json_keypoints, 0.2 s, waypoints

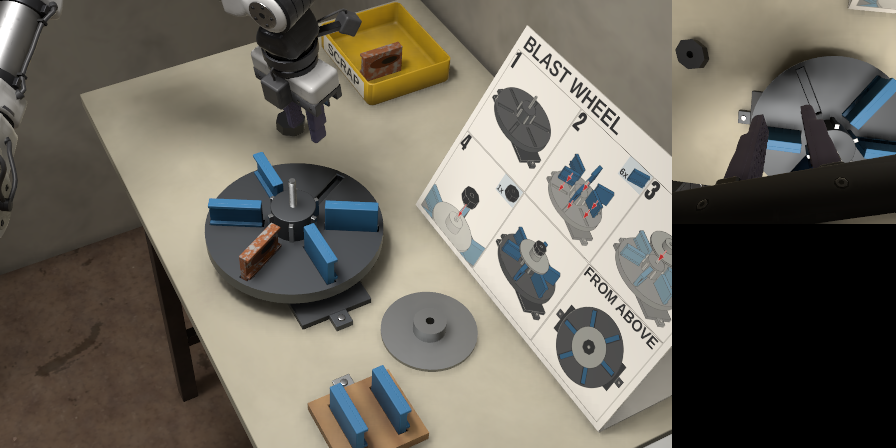R 682 -37 154, 16 6 -99, 30 -95 -1, 32. Base. Camera 240 -932 1036, 32 60 -73, 88 -48 0
{"arm": {"points": [663.4, -43.8, 272.4, 674.4, -11.6, 154.3, 690.2, -61.7, 153.8]}, "base": [0.0, 0.0, 0.000]}

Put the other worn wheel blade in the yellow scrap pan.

{"arm": {"points": [616.5, -83.0, 277.8, 626.7, -50.3, 159.8, 645.4, -99.4, 159.6]}, "base": [0.0, 0.3, 0.000]}
